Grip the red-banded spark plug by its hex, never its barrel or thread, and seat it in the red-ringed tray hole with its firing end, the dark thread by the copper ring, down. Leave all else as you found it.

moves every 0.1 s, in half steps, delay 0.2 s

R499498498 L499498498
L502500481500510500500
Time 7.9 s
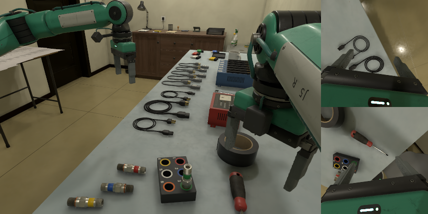C527 R538565322500600499555500416110e517523231 L463561429500600500446500584110e372518442

L508504456501526502493
L513508439502548504500
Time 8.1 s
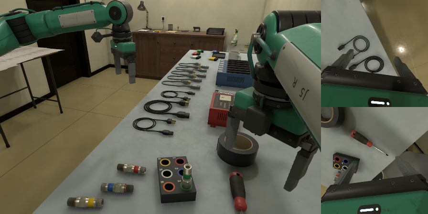C527 R539565322500600499555500416110e517523232 L463562429500600500446500584110e372518442

L517510432500570504492
L516512431498582505500e545502488
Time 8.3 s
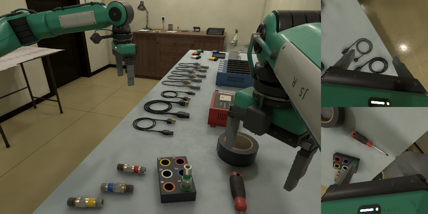C527 R538565322500600499555500416110e517523232 L465562424499600500457499590103e373519441

L514512431498584505492e544498486
L514510431498586505500
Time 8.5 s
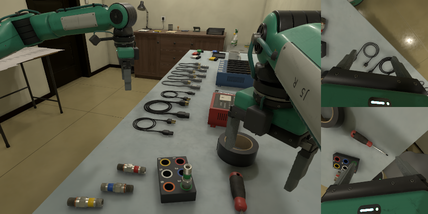C527 R539565321499600499555500416110e517522232 L467564417497600500483499599095e377519441

L515512429496586506492
R497498499 L516512431494584507500
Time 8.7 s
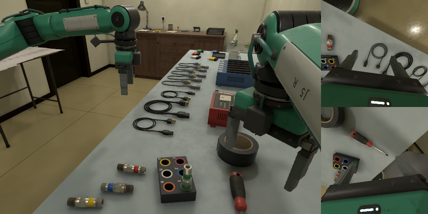C527 R539565322499600499555500416110e517522232 L468565410495600501514500599087e381519439

L516514431494584507492
L514514431494586507500e553508477
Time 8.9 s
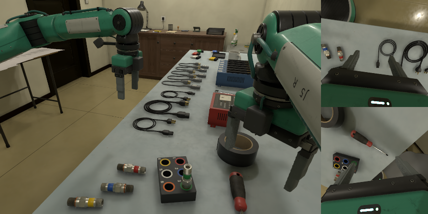C527 R539565321500600499555500416110e517523232 L469566404494600501536501593079e386520438

L514516431494586507492e552508475
L512516432492584506500e552508473
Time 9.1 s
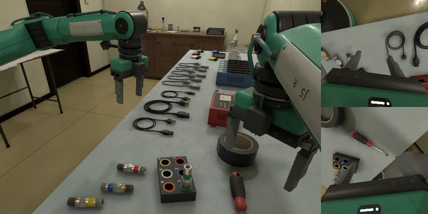C527 R538565321499600499555500416110e517523232 L471567397492600501563504578071e392521436

L511518435490584507493
L512516437490584507500
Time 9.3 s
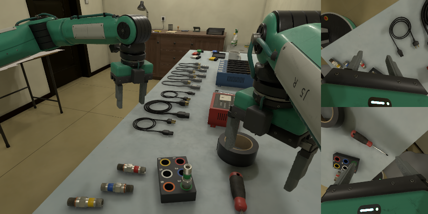C527 R538565321499600499555500416110e517522232 L473570388489599503587509548063e397521433

L511518439490584507495
L510518442488584508500
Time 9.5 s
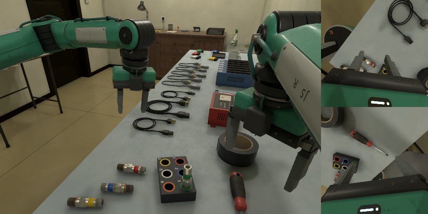C527 R538565321499600499555500416110e517523232 L475572382487599502597512519056e402523431

L508520446488584508500e542512471
L507520450486584509500e537500471
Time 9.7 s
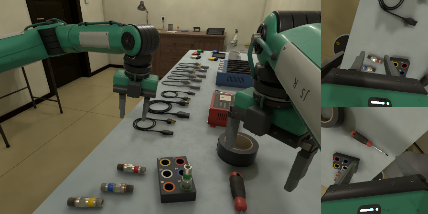C527 R539565321499600499555500416110e517523232 L476574375485599503598515488051e407525428

L506520453486584509500e536508472
L506520455486584507500e534514473
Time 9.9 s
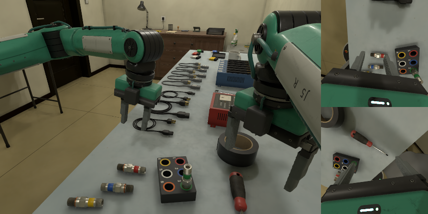C527 R539565321499600499555500416110e517522232 L477576370483598503589517458051e411527425

L505522458484584508500e531500472
L501522464484584508500e527494474
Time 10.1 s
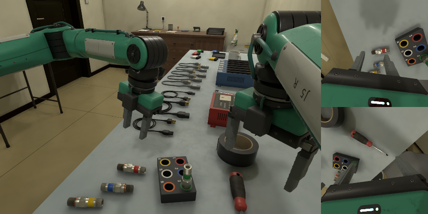C527 R538565321499600499555500416110e517522231 L478578365481598504572517433051e415527422

L499522470482584509500e527510476
L500522476482580509500e519524484
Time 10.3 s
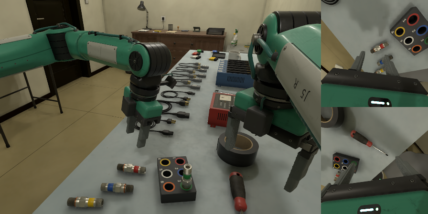C527 R539565321499600499555500416110e517523231 L479581360479598504548514413051e418527419

L498522481484574508500e519530484
L495524485487558506500e513526490
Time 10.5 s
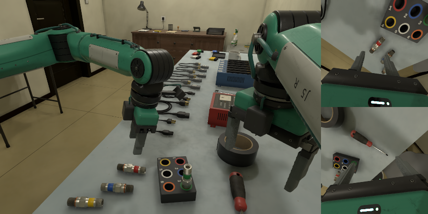C527 R538565321499600499555500416110e517522232 L479583357477597505519509402051e421527417

L493528490491538504500e508522494
L493522494495520503500
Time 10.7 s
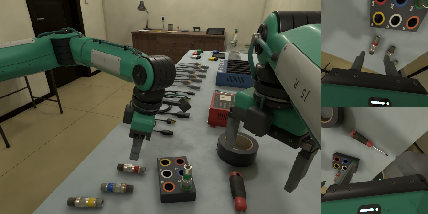C527 R539565321499600499555500416110e517523231 L479586355476597505493504400051e422530415

L495510498
L496500500500502500500
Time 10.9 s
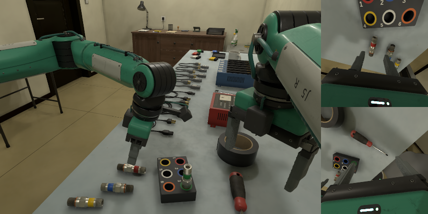C527 R539565321499600499555500416110e517522231 L478589354475597505482501402051e423532415

hold
L498498501
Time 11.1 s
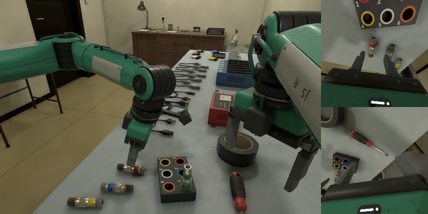C527 R539565321499600499555500416110e517522231 L478590354474597505480500402051e423533414

hold
L496502502
L494512505
L489524510
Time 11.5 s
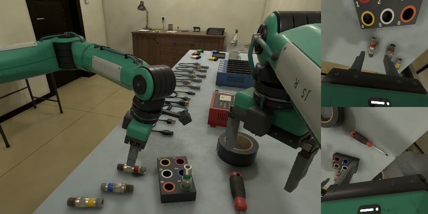C527 R539565321499600499555500416110e517522231 L478590354474597506480500402051e423533414

L485532511
L485536511497500499500
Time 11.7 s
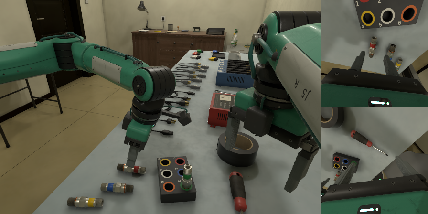C527 R539565321499600499555500416110e517522231 L478590354474597506480500402051e423533415

L488536508
L489534505
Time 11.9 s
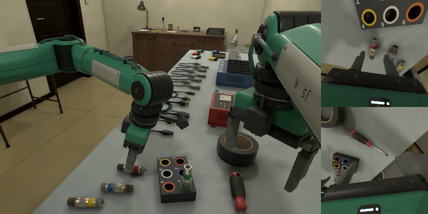C527 R539565321499600499555500416110e517522231 L476594356474597506480500402051e422536416

L493528503
L495524503
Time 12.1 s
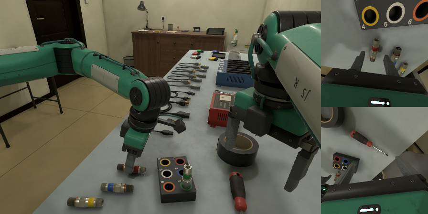C527 R539565321499600499555500416110e517522231 L475598357475597505480499402051e421538417

L495518503
L496512500
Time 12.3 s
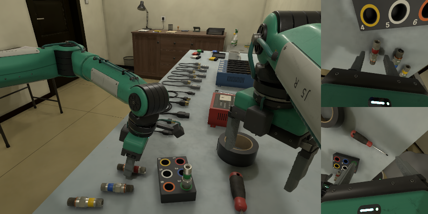C527 R539565321499600499555500416110e517522231 L475601357475597504480499402051e420540418

hold
hold
